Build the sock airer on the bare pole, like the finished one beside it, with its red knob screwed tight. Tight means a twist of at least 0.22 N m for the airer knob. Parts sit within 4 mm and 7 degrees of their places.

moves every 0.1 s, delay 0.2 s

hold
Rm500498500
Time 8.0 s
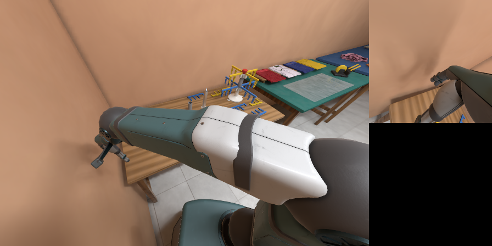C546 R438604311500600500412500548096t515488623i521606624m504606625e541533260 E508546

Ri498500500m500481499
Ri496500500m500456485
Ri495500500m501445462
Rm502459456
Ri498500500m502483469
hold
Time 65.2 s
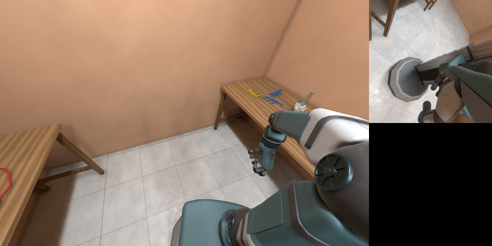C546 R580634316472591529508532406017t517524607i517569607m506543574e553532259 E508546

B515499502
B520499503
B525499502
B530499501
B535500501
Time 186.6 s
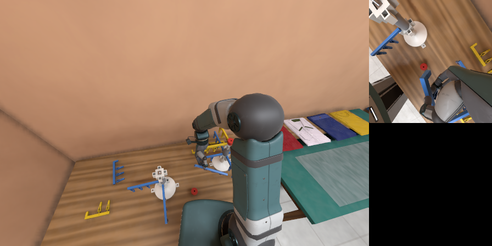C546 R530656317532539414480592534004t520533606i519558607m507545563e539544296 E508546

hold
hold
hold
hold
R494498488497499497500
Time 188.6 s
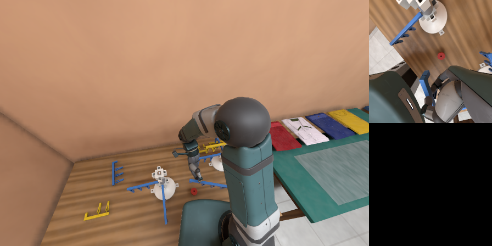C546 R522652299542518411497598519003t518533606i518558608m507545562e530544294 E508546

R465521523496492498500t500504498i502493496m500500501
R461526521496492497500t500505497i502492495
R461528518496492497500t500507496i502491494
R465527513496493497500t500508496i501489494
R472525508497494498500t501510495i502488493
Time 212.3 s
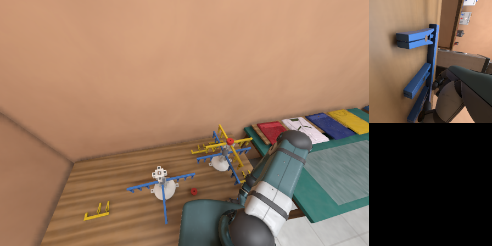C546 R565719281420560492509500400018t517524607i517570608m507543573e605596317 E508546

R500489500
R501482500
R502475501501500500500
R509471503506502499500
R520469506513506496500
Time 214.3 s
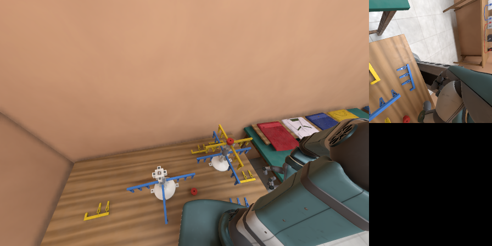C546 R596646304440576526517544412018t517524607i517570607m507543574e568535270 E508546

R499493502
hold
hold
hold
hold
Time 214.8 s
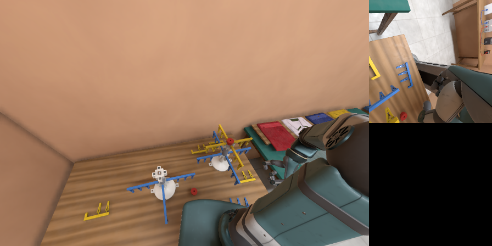C546 R595641306439576523519543412018t517524607i517570607m507543574e565535269 E508546

hold
Rt501498504i499503506
Rt501489513i498514515
Rt502476517i498527516
Rt501469511i500530508
Rt500475503
Rt497487499
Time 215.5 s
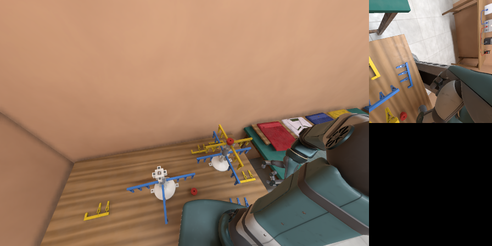C546 R595641306439576523519543412037t518513620i515586623m507543574e565535269 E508546

Rt497495499
hold
Rt499507502i499493502
Rt499518502i499482502
Rt500516501
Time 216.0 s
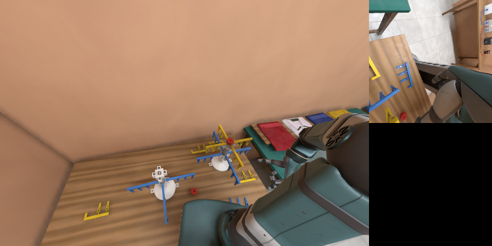C546 R595641306439576523519543412071t516489623i516605624m507543574e565535269 E508546

Rt500511500i500489500
Rt500509499i500491499
Rt500512500i500490500
Rt500512500i500488500
Rt500511500i500488500
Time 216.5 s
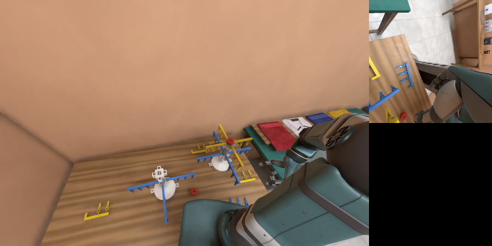C546 R595641306439576523519543412039t515509624i515583625m507543574e565535269 E508546

Rt500509500i500494500
Rt500498500
Rt500504499i501492499m500500499
Rt500503500i500498500m499500500
Rt501508499i501493499m500500499
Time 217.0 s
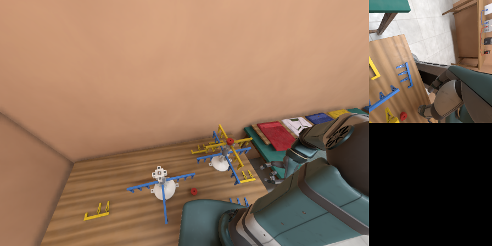C546 R595641306439576523519543412022t515520625i515571626m507543574e565535269 E508546

Rt500501500i500502500m500500501
hold
hold
hold
hold
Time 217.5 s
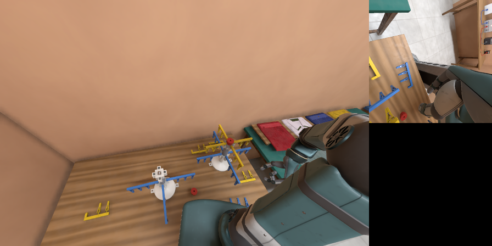C546 R595641306439576523519543412017t515524624i516569625m506543574e565535269 E508546

B500500502
B498500508
B496500518
B493500529
B491500538
R499500501500499500500 B489500547
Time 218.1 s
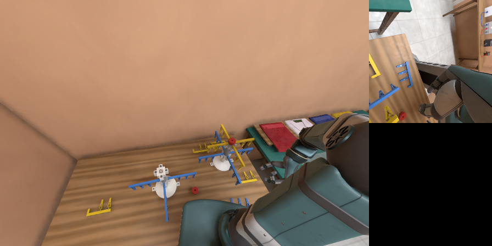C546 R595641306439576523519543412017t515524624i516569625m506543575e566535269 E508546

B488499555
B486499562
B484499568
B483499573
B482499578
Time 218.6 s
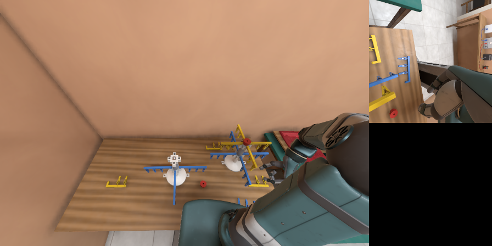C546 R594641306438575523520543412017t515524624i516569625m506543575e566535269 E508546

B482498581
B481498583
B481498583
B481498581
B482498579
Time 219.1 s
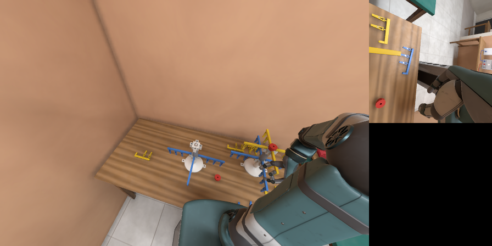C546 R594641306439575523520543412017t515524624i516569625m506543575e566535269 E508546

B482498576
B483499571
B484499565
B486499560
B488499553
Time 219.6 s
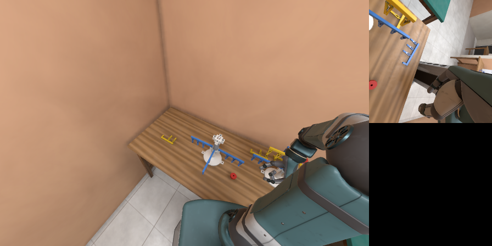C546 R594641306439575523520543412017t515524624i516569625m506543575e566535269 E508546

B490499544
B492499534
B494499525
B496499516
R501500499
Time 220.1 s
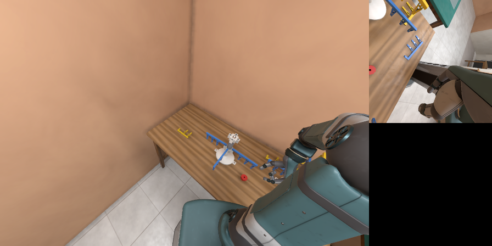C546 R594641306439575523520543412017t515524624i516569625m506543575e566535269 E508546

B497499503
R501500500 B492499506
B485499512
R500499498500500500500 B479499516
B472499519
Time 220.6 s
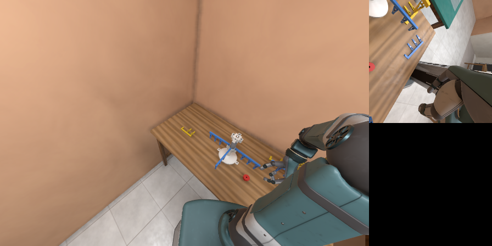C546 R595641306438575523520543412017t515524624i516569625m506543575e565535269 E508546

B467499522
R499500499 B462499527
B456499533
B451498537
B447498541
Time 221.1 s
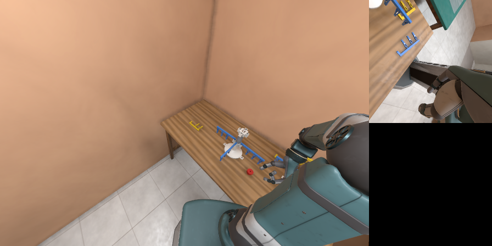C546 R594641306438575523520543412017t515524624i516569625m506543575e566535271 E508546

B443498545
B439497548
B435497552
B432497552
B430496554
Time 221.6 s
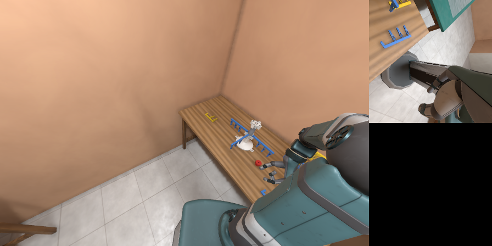C546 R594641306438575523520543412017t515524624i516569625m506543575e566535272 E508546

B429496557
B428496557
B426496557
B426496558
B426495558
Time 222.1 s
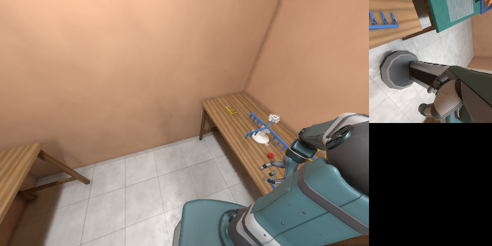C546 R595641306438575523520543412017t515524624i516569625m506543575e567535272 E508546

B428495557
B429496554
B430496552
B432496551
B436497549
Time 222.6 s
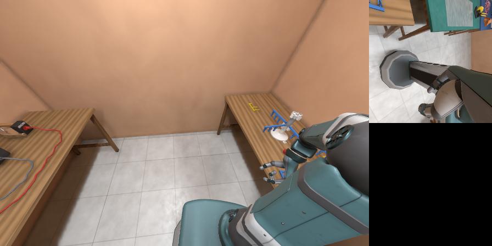C546 R594641306438575523520543412017t515524624i516569625m506543575e567535272 E508546

R501500501 B439497545
B443497543
B447498539
B451498535
B456498532
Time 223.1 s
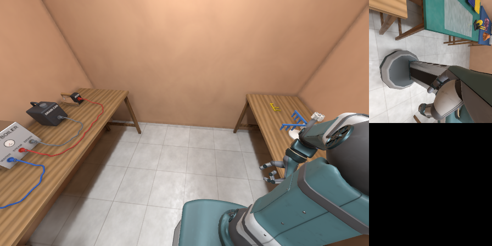C546 R595641306438575523520543412017t515524624i516569625m506543575e566535272 E508546

B461499528
B467499522
B472499518
R501500500 B478500514
B485500508
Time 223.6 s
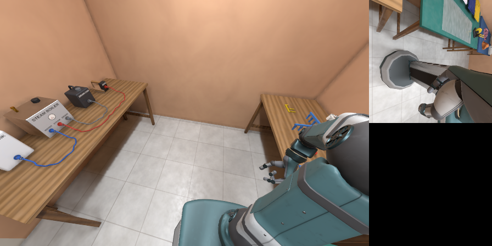C546 R595641306438575523520543412017t515524624i516569625m506543575e566535270 E508546

B491500506
hold
hold
hold
hold
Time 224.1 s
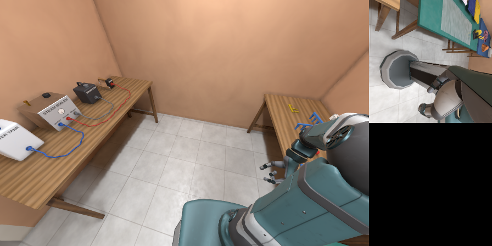C546 R595641306438575523520543412017t515524624i516569625m506543575e565535269 E508546

hold
hold
hold
hold
E490500
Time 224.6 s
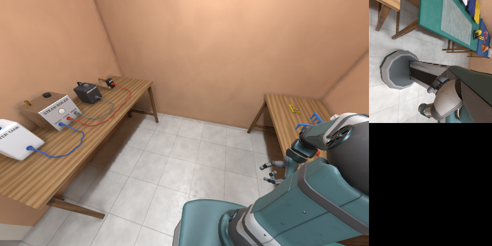C546 R595641306438575523520543412017t515524624i516569625m506543575e565535269 E508546

E464501
E433503
E409504
E406504
E425503
hold
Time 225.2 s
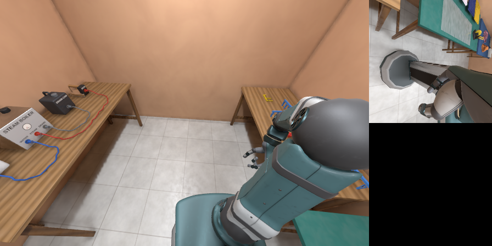C547 R576641324435575509539543418017t515524624i516569625m506543575e556535282 E495547

hold
hold
hold
hold
hold
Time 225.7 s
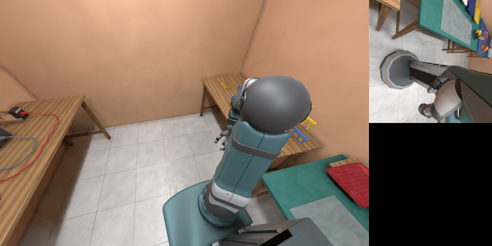C547 R550640340435575492558543431017t515524624i516569625m506543575e541534293 E480548

hold
R505506511503500499500
R512513522507499499500
R517518531510498498500
R520520537512498497500
R523523541514498496500
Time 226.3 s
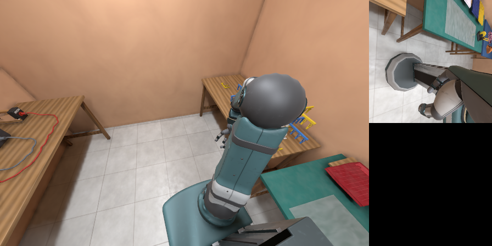C547 R553644346435576496559547435017t515524624i516569625m506543575e542535296 E480548

R526526544515498496500
R529527546516498495500
R530526546516498494500
R531526545516498494500
R532526545516498493500
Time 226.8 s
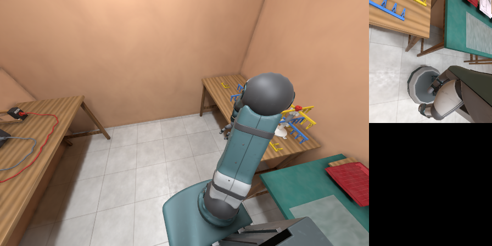C547 R567657370440579513566558451017t515524624i516569625m506543575e549541310 E480548

R534526544516498493500
R535526543516497492500
R536526541516497491500
R538526540517498490500
R540526538517498490500
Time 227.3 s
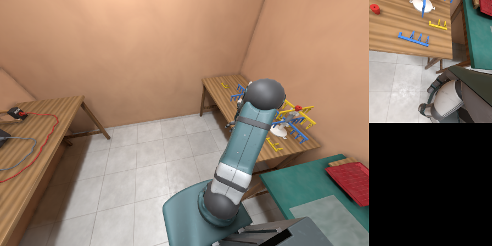C547 R585671394449580532575560471017t515524624i516569625m506543575e558551323 E480548

R541525537516497489500
R543526535517497487500
R545526533518498486500
R547526529518498485500
R548527526518498483500
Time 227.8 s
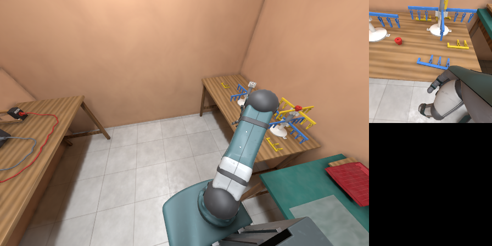C547 R606685415462576553587549492017t515524624i516569625m506543575e568566334 E480548

R548526521518498482500
R546525516517499481500
R542522510516499482500
R535519504514500483500
R526514500511500486500
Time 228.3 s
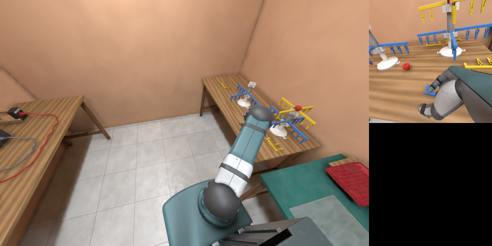C547 R631698429481565573598520507017t515524624i516569625m506543575e580589341 E480548

R519510498508500489500
R511505497
hold
R501499499501500500500
hold
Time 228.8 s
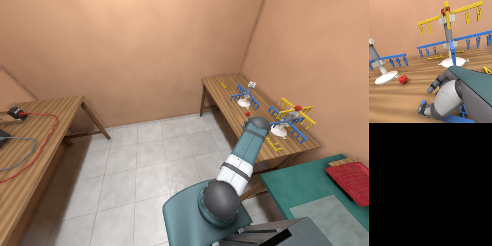C547 R641704429493557582600500509017t515524624i516569625m506543575e585605341 E480548

R500502500
R499511501502500500500
R498521503503500500500
R498525502
R499522501501500500500
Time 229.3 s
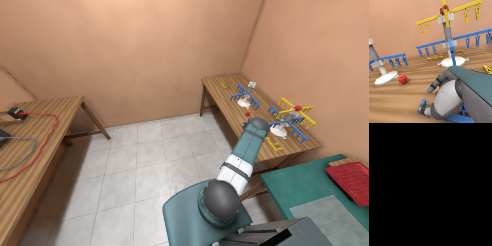C547 R641707430493555583600500508017t515524624i516569625m506543575e586607342 E480548

R500517499
R500512499
R501508500
R500506500
hold
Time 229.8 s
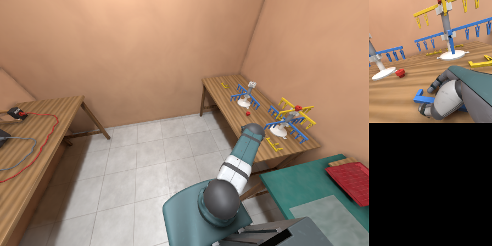C547 R641716430493554584600500508017t515524624i516569625m506543575e586618342 E480548

hold
R500501500t500504500i500496500
hold
Rt500504500
Rt500504500i500496500
Ri500496500
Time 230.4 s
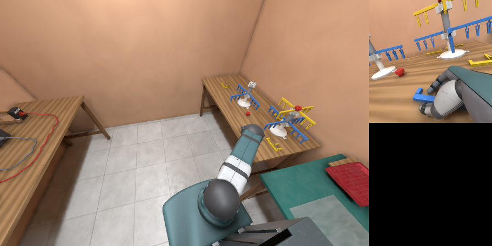C547 R641717430493554584600500508013t515527624i516567625m506543574e586619342 E480548

Rt500503500i500496500
Rt500503500i500496500
Rt500503500i500496500
Rt499504500i500496500
Ri499500500
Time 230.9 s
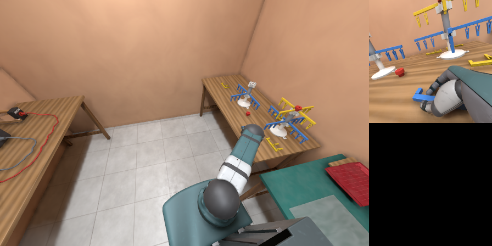C547 R641717430493554584600500508006t516531624i516561625m506543574e586619342 E480548

Rt500501499i501497499
Rt501507498i502491497m500501498
Rt502514495i503485494m500500497
Rt501516495i502483494m500500497
Ri502485494m500500497
Rm500500497
Rm500500497
Rm500500497
hold
